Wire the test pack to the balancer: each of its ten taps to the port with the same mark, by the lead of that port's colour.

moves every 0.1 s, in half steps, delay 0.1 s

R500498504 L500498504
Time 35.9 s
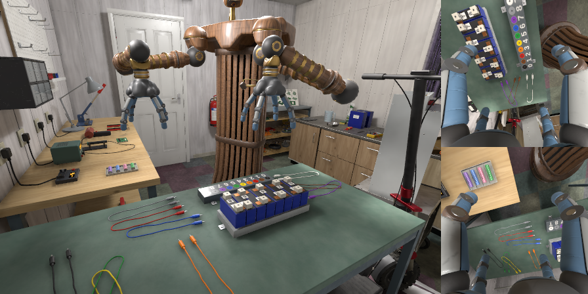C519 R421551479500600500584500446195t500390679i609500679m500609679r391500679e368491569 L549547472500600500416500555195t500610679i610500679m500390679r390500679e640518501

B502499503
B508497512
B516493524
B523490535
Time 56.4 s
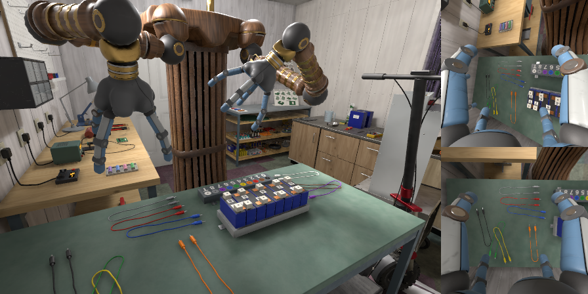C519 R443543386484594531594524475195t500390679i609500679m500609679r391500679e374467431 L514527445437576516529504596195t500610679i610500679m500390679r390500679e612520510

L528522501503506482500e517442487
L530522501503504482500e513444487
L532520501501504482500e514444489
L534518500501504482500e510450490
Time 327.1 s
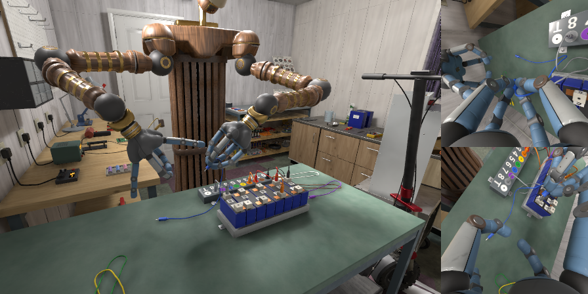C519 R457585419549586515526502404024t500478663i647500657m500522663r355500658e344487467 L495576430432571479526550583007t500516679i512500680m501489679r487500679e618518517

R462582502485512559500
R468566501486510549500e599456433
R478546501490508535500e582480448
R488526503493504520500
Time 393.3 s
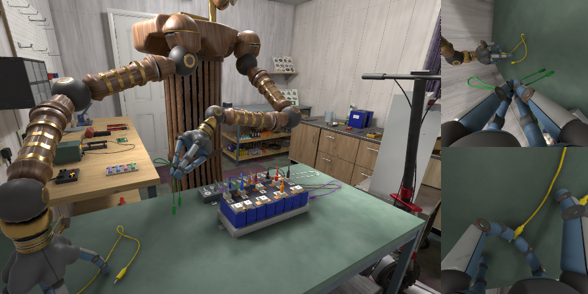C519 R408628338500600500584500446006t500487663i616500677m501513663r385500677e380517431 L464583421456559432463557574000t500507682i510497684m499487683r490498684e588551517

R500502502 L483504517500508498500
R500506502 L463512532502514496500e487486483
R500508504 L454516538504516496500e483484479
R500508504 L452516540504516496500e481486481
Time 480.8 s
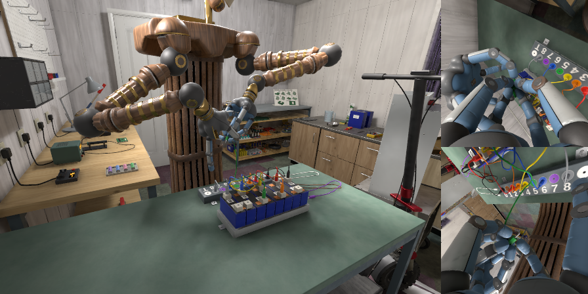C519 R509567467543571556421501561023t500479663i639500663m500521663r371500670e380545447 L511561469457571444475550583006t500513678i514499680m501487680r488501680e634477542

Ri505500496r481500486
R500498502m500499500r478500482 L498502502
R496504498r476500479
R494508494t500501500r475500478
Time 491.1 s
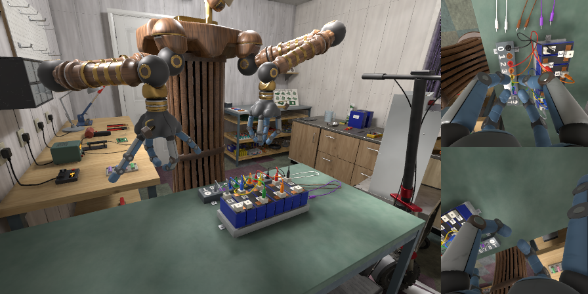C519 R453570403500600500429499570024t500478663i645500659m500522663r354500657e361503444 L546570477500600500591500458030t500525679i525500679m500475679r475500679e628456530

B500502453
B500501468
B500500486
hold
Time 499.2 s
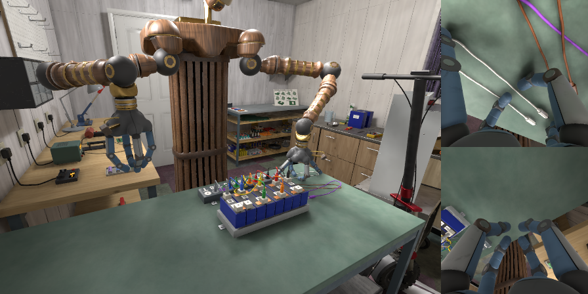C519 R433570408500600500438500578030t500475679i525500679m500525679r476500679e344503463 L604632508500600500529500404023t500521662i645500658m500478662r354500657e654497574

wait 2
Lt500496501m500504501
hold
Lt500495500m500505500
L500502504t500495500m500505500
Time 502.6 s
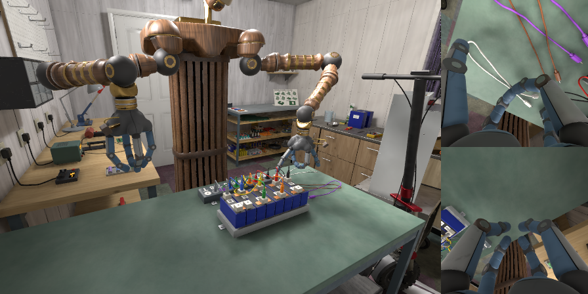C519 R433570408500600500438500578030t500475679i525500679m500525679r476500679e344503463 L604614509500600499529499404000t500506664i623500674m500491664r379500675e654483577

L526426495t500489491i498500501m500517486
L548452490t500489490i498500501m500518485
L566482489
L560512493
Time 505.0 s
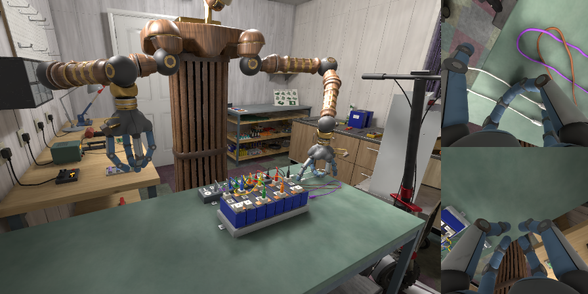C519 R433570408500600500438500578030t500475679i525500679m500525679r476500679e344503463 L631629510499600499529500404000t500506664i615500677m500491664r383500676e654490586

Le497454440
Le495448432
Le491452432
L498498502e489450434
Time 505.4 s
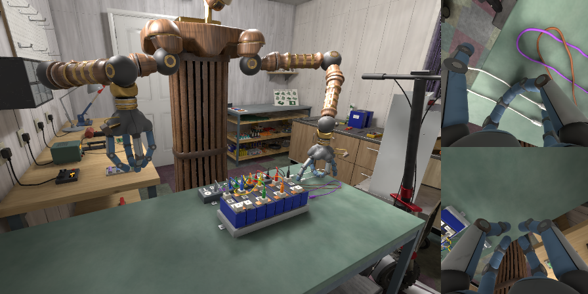C519 R433570408500600500438500578030t500475679i525500679m500525679r476500679e344503463 L631629510499600499529499404000t500506664i615500677m500491664r383500676e654481577

Le487454435
Le485464437
hold
hold
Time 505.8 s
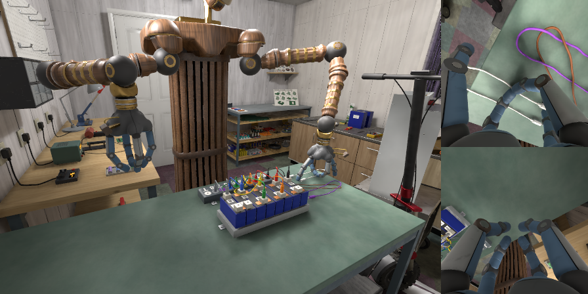C519 R433570408500600500438500578030t500475679i525500679m500525679r476500679e344503463 L631629510499600499529499404000t500506664i615500677m500491664r383500676e652471564

hold
hold
Lt500493492i505500498m500513488r497500499
Lt500503496i516500491m500501494r489500495
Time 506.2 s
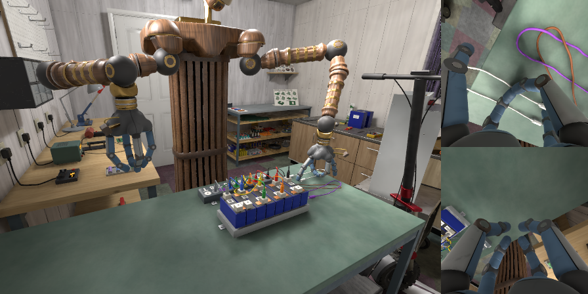C519 R433570408500600500438500578030t500475679i525500679m500525679r476500679e344503463 L631629510499600499529499404000t500506664i615500677m500491664r383500676e652471563

Lt500513499i522500487m500490498r482500490
Lt500515500i521500486m500486500r476500484
Lt500513502i515500489r481500486
Lt500506501i511500492m500493502r487500490
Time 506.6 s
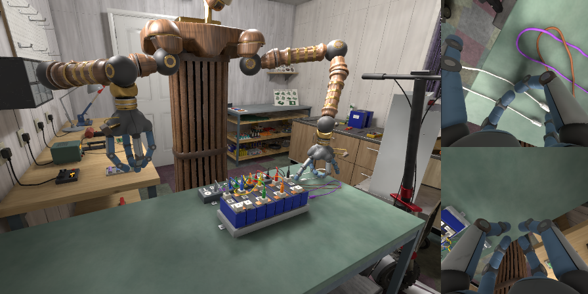C519 R433570408500600500438500578030t500475679i525500679m500525679r476500679e344503463 L631629510500600500529500404012t500516662i635500666m500485661r367500668e652471563

Lt500501500
hold
hold
L500498502
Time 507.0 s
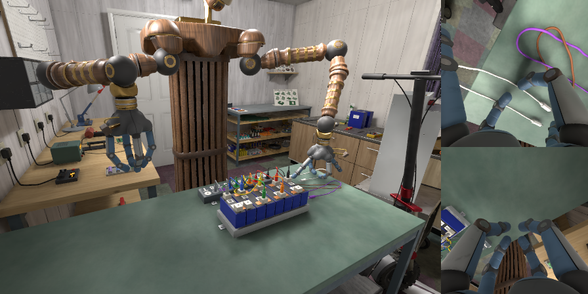C519 R433570408500600500438500578030t500475679i525500679m500525679r476500679e344503463 L631629510500600500529500404024t500522663i646500658m500478663r354500657e652471563

L500484502e500492508
L500462502e503486530
L492448500e506490548
L480444499e506502552
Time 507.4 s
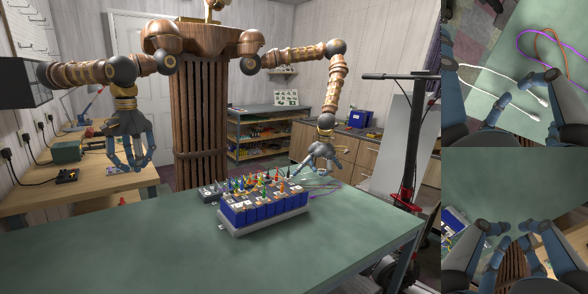C519 R433570408500600500438500578030t500475679i525500679m500525679r476500679e344503463 L631623510500600500529499404024t500522663i646500658m500478663r354500657e652469567

L458446492502500500500e508520546
L435446483e507532532
L423446478e502514500
L419448478e494492466
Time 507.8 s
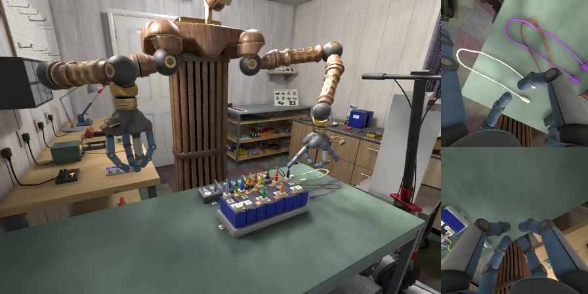C519 R433570408500600500438500578030t500475679i525500679m500525679r476500679e344503463 L620611507501600500529500404024t500522663i646500658m500478663r354500657e653471577

L435468483
L457498490
L478510497
hold
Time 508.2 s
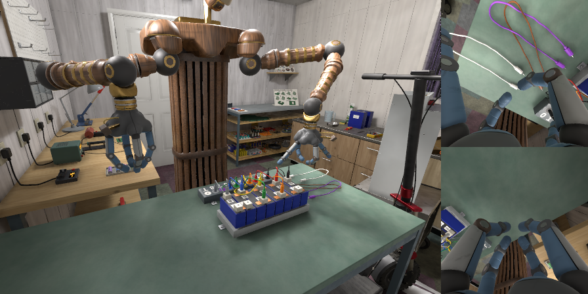C519 R433570408500600500438500578030t500475679i525500679m500525679r476500679e344503463 L608607503501600500529500404024t500522663i646500658m500478663r354500657e653471571

hold
L500500502500500500500
hold
hold
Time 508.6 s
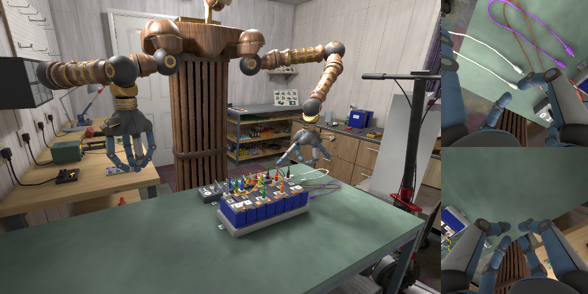C519 R433570408500600500438500578030t500475679i525500679m500525679r476500679e344503463 L608607503501600501529500404024t500522663i646500658m500478663r354500657e653472570

R510500506502504500500 L498518496500494500500
R527500513504510498500 L494544490500484500500
R547500518504516496500 L493562484498476500500
R563500521506522496500 L493566484498474500500
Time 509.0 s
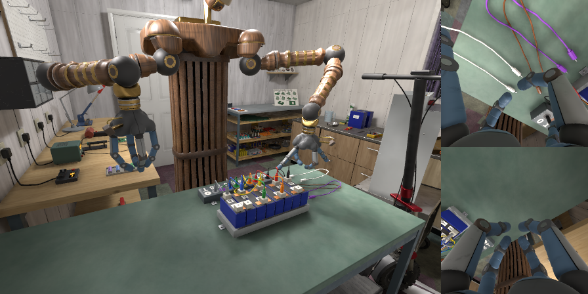C519 R437570410501600502442499582030t500475679i525500679m500525679r476500679e346504461 L607614501501600501537501407024t500522663i646500658m500478663r354500657e653477568

R583502528512530495500 L496562490498482500500
R602502535514536495500e559522437 L498554496
R612502539516540495500e565522435 L498540500
R616504541518540495500e571528437 L498528502500500500500
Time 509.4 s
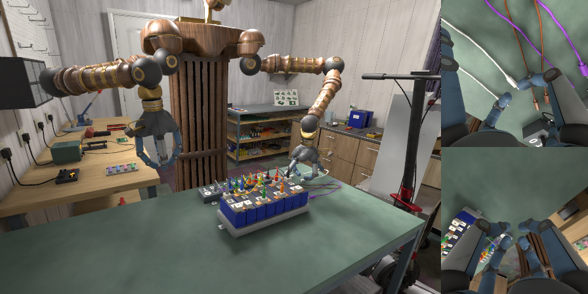C519 R457570416506599510464493593030t500475679i525500679m500525679r476500679e355508451 L606627498500600500547500412024t500522663i646500658m500478663r354500657e653491566

R616504541518540495500e577530440 L500520502
R616504539518542497500e579530444 L500516502
R614504541518542499500e584530448 L498512502
R614504541520540499500e586528452
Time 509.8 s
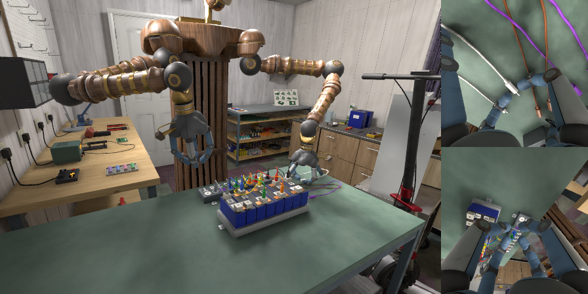C519 R483572426512597521494480598030t500475679i525500679m500525679r476500679e372514439 L606632498500600500547500412023t500522662i646500658m500478663r354500657e653495565

R616504539520540499500
R616504539520540501500
R614504539520540501500e591528468 Lt500501501
R614504539522540503500e589524472
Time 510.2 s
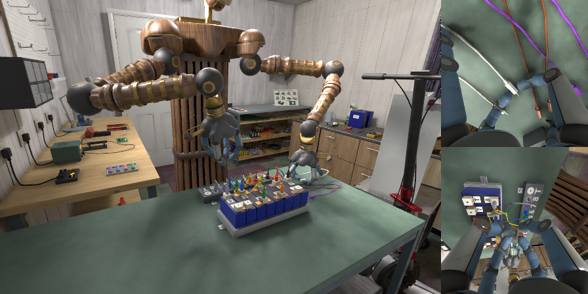C519 R509573435518593531524465591030t500475679i525500679m500525679r476500679e391520429 L606632498500600500547500412023t500521662i646500658m500479662r354500657e653496565

R614502539522538503500e591524476 Lm499499501
R614504539522538505500e593526482
R614504539524538505500e594526488 Lt500501502
R614504539524536507500e594522492
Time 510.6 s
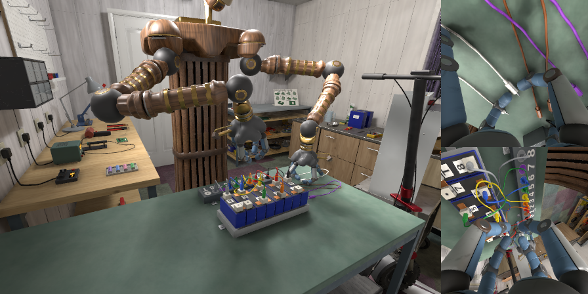C519 R535574445524588541551453572030t500475679i525500679m500525679r476500679e412525424 L606632498500600500547500412023t500521662i646500658m500479662r354500657e653496565

R612504539524536507500e594520496 Lm500499502
R614504537524536507500e592520500
R614504537526536509500e594520504
R614504537527534511500e595518510 Lt500502502
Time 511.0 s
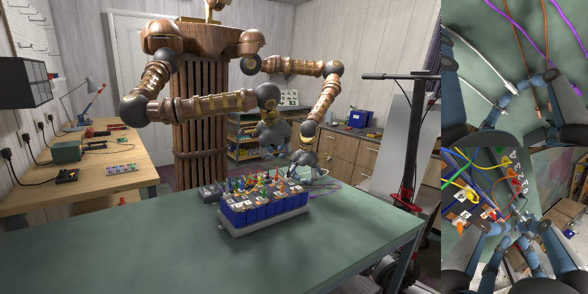C519 R561575454529581551571446546030t500475679i525500679m500525679r476500679e433529423 L606632498500600500547500411023t500521663i646500658m500479663r354500657e653496565

R608504535525532511500e591516514
R600504533522530509500e581514516
R577504526518524507500e563512515
R551500516514516503500e545508512 Lm500498501
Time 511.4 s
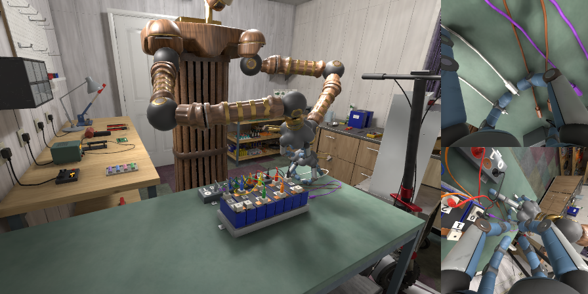C519 R584576463534574558584448518030t500475679i525500679m500525679r476500679e454532426 L606632498500600500547500411023t500521663i646500658m500479663r354500657e653496565

R534498508510512502500
R526500507506510502500
R516500505504506502500
R504498504 Lt500503502
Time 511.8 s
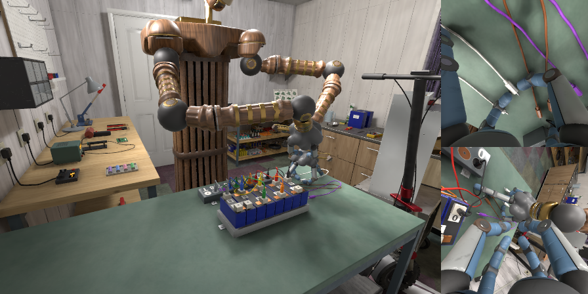C519 R592576466536571561586450507030t500475679i525500679m500525679r476500679e462533428 L606632498500600500547500412023t500521663i646500658m500478663r354500657e653496565

hold
hold
Lm500498502
hold
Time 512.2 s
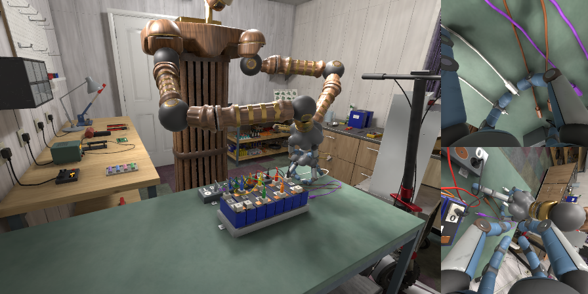C519 R593576466536571561586450506030t500475679i525500679m500525679r476500679e463533429 L606632498500600500547500412023t500521663i646500658m500479663r354500657e653496565

R496498500
R494498498
R494498498
Lt500503502
hold
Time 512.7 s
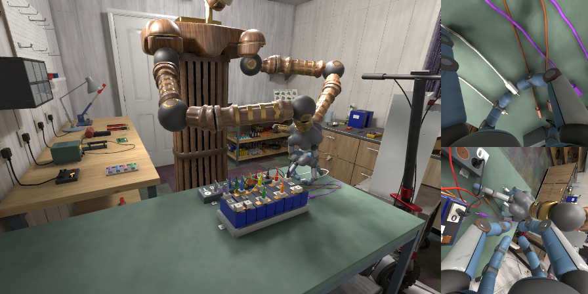C519 R592576465536571561586450506030t500475679i525500679m500525679r476500679e462533429 L606632498500600500547500412023t500522663i646500658m500479663r354500657e653496565

hold
Lt500498501m500502501
L498500502500498500500t500496500m500505500
Lt500495500
Lt500495500m500505500
Lt500495500m500505500
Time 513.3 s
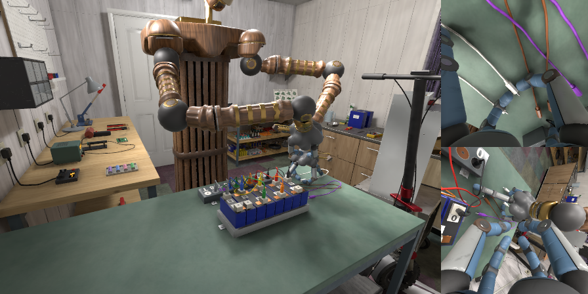C519 R592576465536571561586450507030t500475679i525500679m500525679r476500679e462533429 L606632498500600500547500412016t500518663i646500658m500482663r354500657e653496565

Lt500496500
Lt500500501m501500500
Lt500496497i499500501m500506496r502500501
Lt500492494i495500504m500512491r505500505
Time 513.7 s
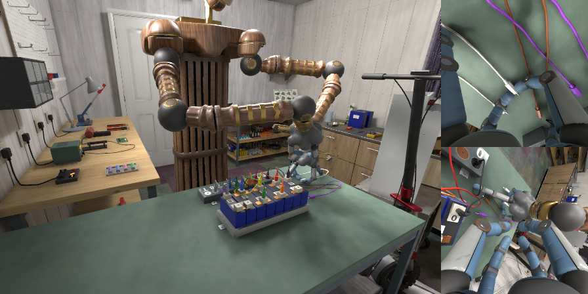C519 R592576465536571561586450507030t500475679i525500679m500525679r476500679e462533429 L606632499500600500547500412009t500514663i646500658m500485663r354500657e653496565

Lt500490492i492500506m500516488r508500507
Li492500506r508500506
Li492500506r508500506
Li492500506r508500506
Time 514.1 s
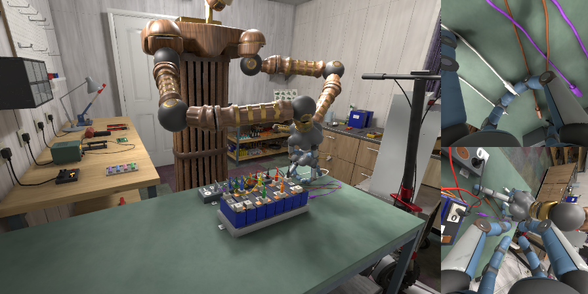C519 R592576465536571561586450507030t500475679i525500679m500525679r476500679e462533429 L606632498500600500547500412006t500513662i640500663m500487661r358500662e653496565

Li492500506r508500506
L498498502i492500506r508500506
L498478502
L498454502500498500500i492500505r508500506
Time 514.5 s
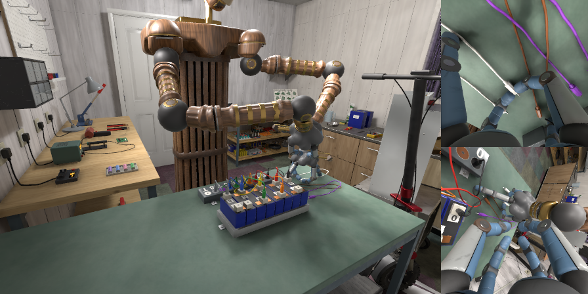C519 R592576465536571561586450507030t500475679i525500679m500525679r476500679e462533429 L606631499500600500547500412006t500513662i636500666m499487661r363500665e653495565

L502440502498486502500i492500505r508500505
L506438504494470504500i492500505r508500505
Re508500502 L510438508492452506500i491500505e507474560
L516434509492440508500i494500503r505500503e505478572
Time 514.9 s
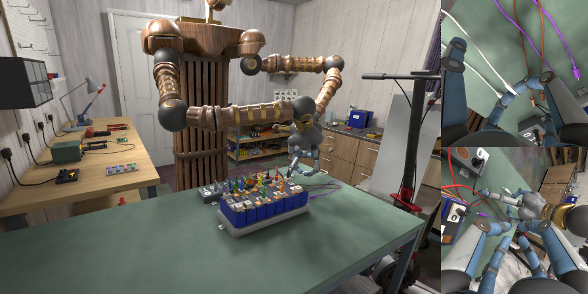C519 R592576465536571561586450506030t500475679i525500679m500525679r476500679e462533429 L607620499499600498557499418006t500513662i626500672m499487661r373500672e654488571

L516432507493436512500e504480580
L516434507491434514500i497500501r503500501
L516434507493434514500i497500501
L516432509495436516500
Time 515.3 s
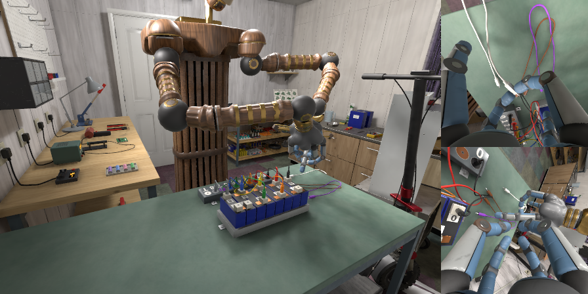C519 R592576466536571561586450507030t500475679i525500679m500525679r476500679e462533429 L611605500493599489589501454006t500513662i619500676m499487661r378500675e654483590

L514432507495436518500i497500501r504500502
L512434507497436518500e489486563
L510434506497436520500e487486557
L508432504497436522500e485490559
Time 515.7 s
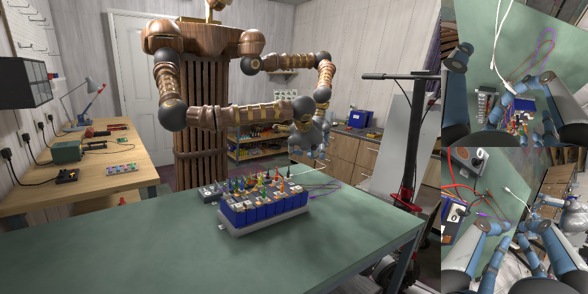C519 R592576466536571561586450506030t500475679i525500679m500525679r476500679e462533429 L615590502488597481599512502006t500513662i616500677m499487661r381500676e652480606

L506430506499438524500e485490555
L506430506499438526500e484484553
L504432504499438526500
L502432502501440528500
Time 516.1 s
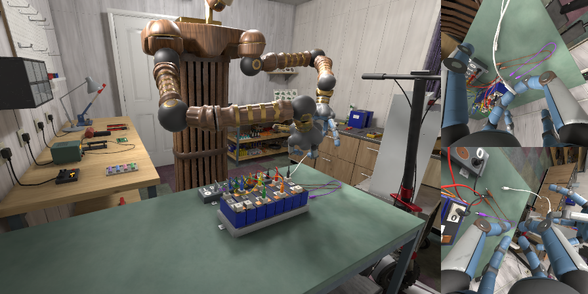C519 R592576465536571561586450506030t500475679i525500679m500525679r476500679e462533429 L617575503483594472582529548006t500513662i615500677m499487661r383500677e647476620

L500432500501440530500e484488535
L500430500501440530500e482480535
L498430502503442530500e482478535
L496432502504444534500e483484529
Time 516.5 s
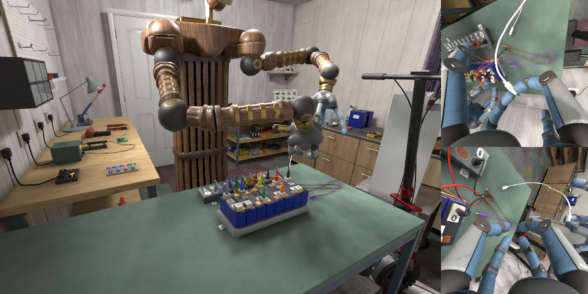C519 R592576465536571561586450506030t500475679i525500679m500525679r476500679e462533429 L617560502478590463543543579006t500513662i615500677m499487661r383500677e643471629

L496434502504444536500e483484525
L498436502506444536500e483482523
L498440502506448534500e483482519
L498442500505454532500e483476521
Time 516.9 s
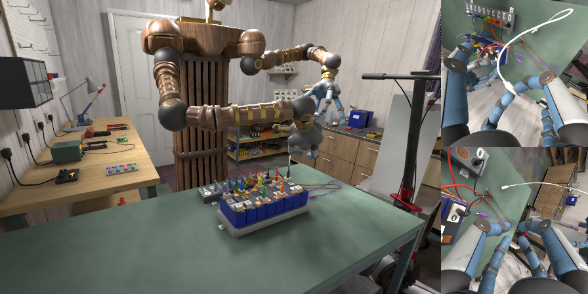C519 R592576466536571561586450507030t500475679i525500679m500525679r476500679e462533429 L617545503473585456493544589006t500513662i615500677m499487661r383500677e638465636

L498444502505458532500
L498444502505462530500
L498446502505464528500
L496446502507464530500e486476509
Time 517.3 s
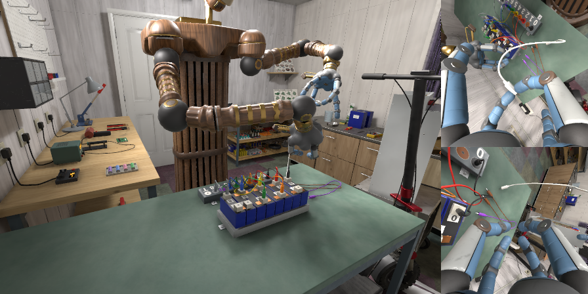C519 R592576465536571561586450506030t500475679i525500679m500525679r476500679e462533429 L617532502469581449454534582006t500513662i615500677m499487661r383500677e633459641

L496446500507464532500e486474509
L496446500507462532500e491494512
L498446502508462534500e497524518
L498448502508464534500e503540516
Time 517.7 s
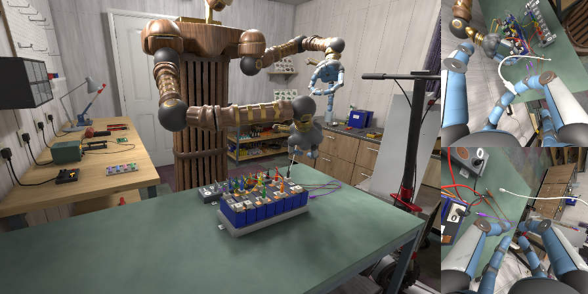C519 R592576465536571561586450507030t500475679i525500679m500525679r476500679e462533429 L617521502466576445426515566006t500513662i615500677m499487661r383500677e629454645

L498456502507472528500e508544510
L498466502505480522500e508538508
L503482512503488512500e502532510
L507494524500496504500e499542516
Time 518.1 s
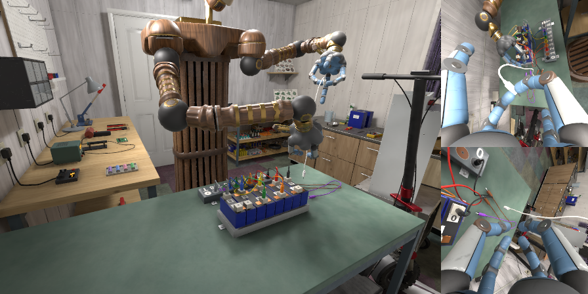C519 R592576466536571561586450507030t500475679i525500679m500525679r476500679e462533429 L617511502463571440412494547006t500513662i615500677m499487661r383500677e629461648

L509498530e507580514
L511498529e514612507
L515498529e512610501
Re506502502 L513500527e508600496
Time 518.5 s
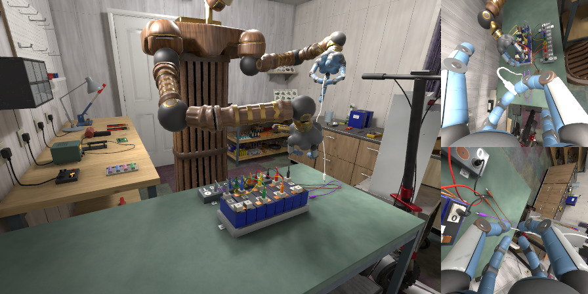C519 R592576466536571561586450506030t500475679i525500679m500525679r476500679e462533429 L620510508463571439411493545006t500513662i615500677m499487661r383500677e629477653

L511500528e504588496
L511498528e502576492
L511498529e500572492
L511498529e499564488
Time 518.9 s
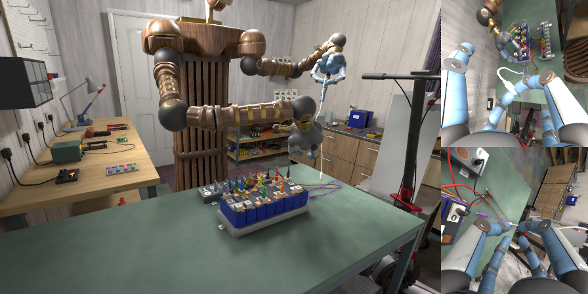C519 R592576465536571561586450507030t500475679i525500679m500525679r476500679e462533429 L624510514463570439411493545006t500513662i615500677m499487661r383500677e629497653

L511500529e498558490
L511498528e497550488
L511498528e497546488
L511498528e497544486
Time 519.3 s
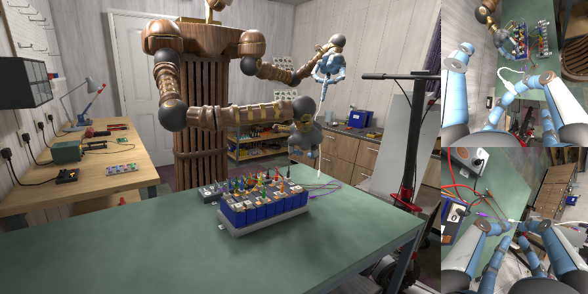C519 R592576465536571561586450507030t500475679i525500679m500525679r476500679e462534429 L627510521463570439411493545006t500513662i615500677m499487661r383500677e627510652

L505498518e501528486
hold
L496498500
hold
